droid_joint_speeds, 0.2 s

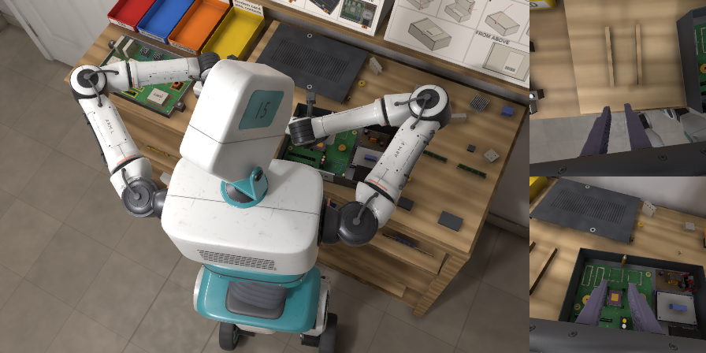R joints 105 29 -109 134 -119 87 118, 421 -114 114, 54 -9 -84, -17 -99 0, 39. L joints 112 40 -114 111 -77 76 51, 421 170 108, -1 0 -100, -25 -97 0, 26. Torso joints 378. Base. Camera -377 -226 1448, 42 17 -89, 17 -98 -10

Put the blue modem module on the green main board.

[0.05, 0.02, 0.06, 0.01, 0.08, 0.03, -0.03, 0.70, 0.00, 0.00, 0.00, 0.00, 0.00, 0.00, 0.00, 0.80, 0.000, 0.000, 0.000, 0.00]
